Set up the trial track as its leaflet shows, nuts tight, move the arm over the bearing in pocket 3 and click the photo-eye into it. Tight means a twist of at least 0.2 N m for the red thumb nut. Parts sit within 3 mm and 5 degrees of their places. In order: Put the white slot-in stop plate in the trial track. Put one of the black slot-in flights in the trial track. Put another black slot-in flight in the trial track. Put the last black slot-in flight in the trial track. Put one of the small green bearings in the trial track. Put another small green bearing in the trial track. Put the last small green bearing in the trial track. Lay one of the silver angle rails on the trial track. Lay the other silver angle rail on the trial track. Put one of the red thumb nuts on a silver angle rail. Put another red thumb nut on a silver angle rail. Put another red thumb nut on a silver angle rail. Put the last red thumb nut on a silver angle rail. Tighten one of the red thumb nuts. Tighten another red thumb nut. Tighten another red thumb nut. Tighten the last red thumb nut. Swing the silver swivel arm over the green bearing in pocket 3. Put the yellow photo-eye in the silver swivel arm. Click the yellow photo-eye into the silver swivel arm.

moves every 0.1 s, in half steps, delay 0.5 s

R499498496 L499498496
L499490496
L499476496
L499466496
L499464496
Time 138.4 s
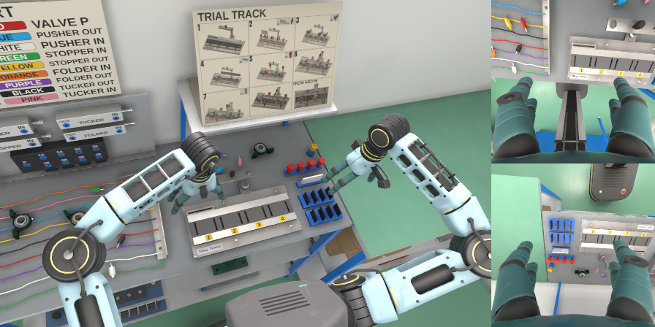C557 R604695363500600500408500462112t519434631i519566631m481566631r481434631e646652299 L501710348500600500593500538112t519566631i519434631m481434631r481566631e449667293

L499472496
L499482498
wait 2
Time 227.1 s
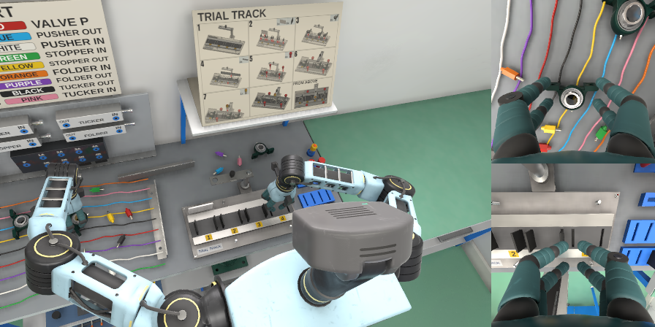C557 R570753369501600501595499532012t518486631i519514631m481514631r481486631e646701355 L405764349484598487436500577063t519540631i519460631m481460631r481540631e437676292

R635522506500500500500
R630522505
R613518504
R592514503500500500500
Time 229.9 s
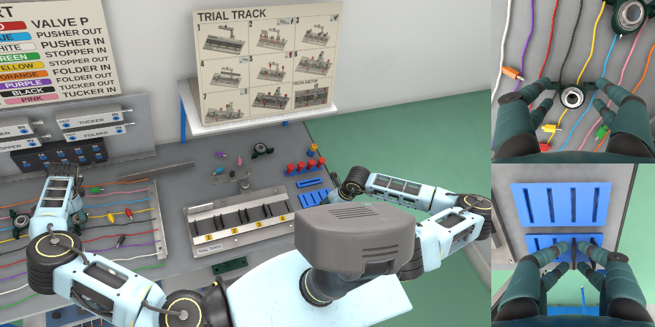C557 R620768373500600500595500531012t518486631i519514631m481514631r481486631e675677331 L405764350484598487436500577063t519540631i519460631m481460631r481540631e437676292

Rt500504500i500495500m500495500r500505500
Rt500504500i500495500m500495500r500505500
Rt500504500i500495500m500495500r500505500
Rt500503499i500493497m500493497r500507497
Rt500513493i500477487m500477487r500522487
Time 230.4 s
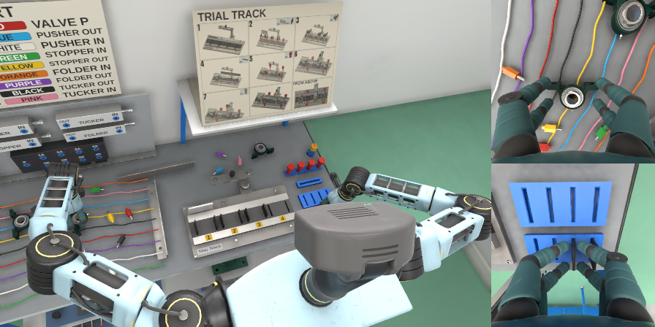C557 R620768373500600500595500531005t518489631i519510631m481510631r481490631e675677331 L405764350484598487436500577063t519540631i519460631m481460631r481540631e437676292

Rt500523485i500465474m500465474r500534474
R500494500t500525483i500463470m500462469r500537470
R500480500m500463470
R487468498t500523485r500536471
R461462496
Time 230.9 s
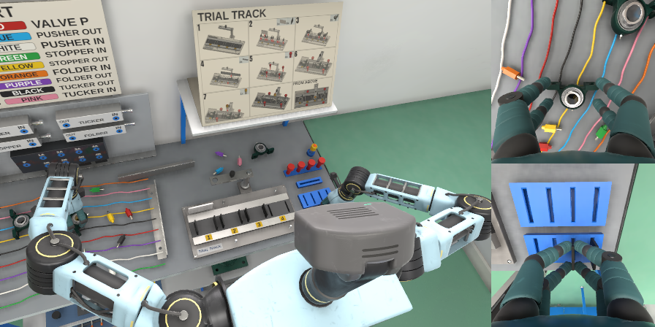C557 R620768373500600500595500531000t518491631i519508631m481508631r481492631e675677331 L405764349484598487436500577063t519540631i519460631m481460631r481540631e437676292

R429468496
R401480495
R382490495
R374496496
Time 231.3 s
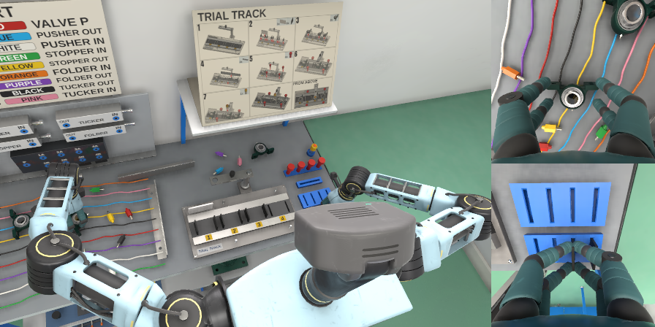C557 R620766373500600500595500531000t518493629i519506630m481507631r481493630e675677331 L405764350484598487436500577063t519540631i519460631m481460631r481540631e437676292

R372498494
R371498492e412578565
R373500492
R375500493
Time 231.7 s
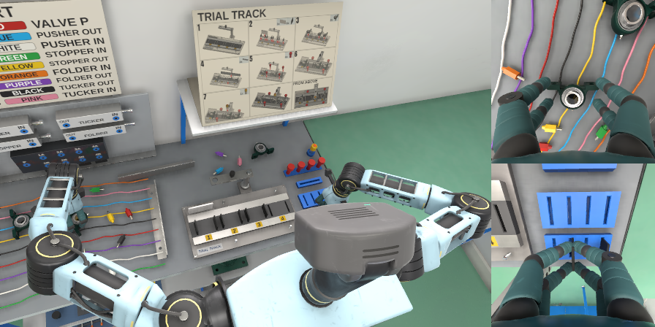C557 R609762372500600500595500531000t518493629i519506630m481507631r481493630e671684337 L405764349484598487436500577063t519540631i519460631m481460631r481540631e437676292

R386500494
R404498496
R433498495
R461498498
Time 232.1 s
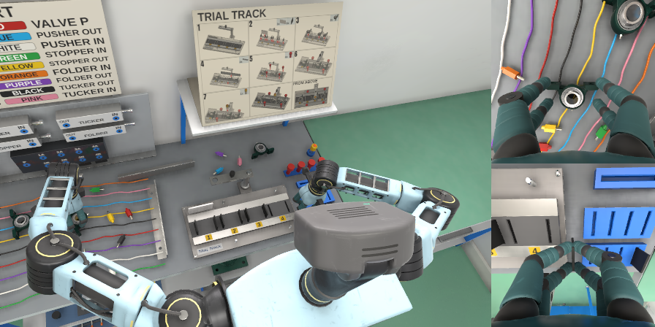C557 R588762372500600500595500531000t518493629i519506630m481507631r481493630e658698347 L405764350484598487436500577063t519540631i519460631m481460631r481540631e437676292

hold
hold
hold
hold
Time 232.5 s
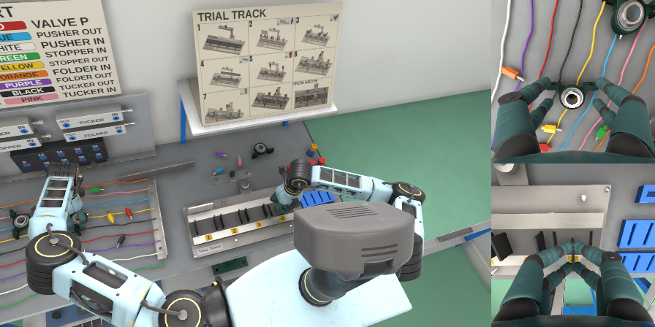C557 R569762371501600500595500531000t518493629i519506630m481507631r481494630e644705353 L405764350484598487436500577063t519540631i519460631m481460631r481540631e437676292

hold
hold
hold
R504500499
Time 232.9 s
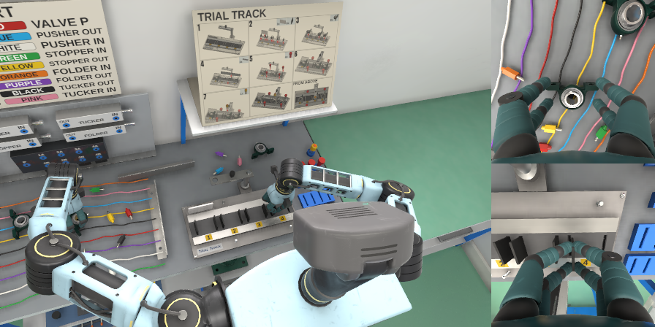C557 R567762371500600500595500531000t518493629i519506630m481507631r481494630e642706354 L405764349484598487436500577063t519540631i519460631m481460631r481540631e437676292

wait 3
R497502497501500497500
R490504495502500493500
R490506495
R495508497
R499510498
R502512499
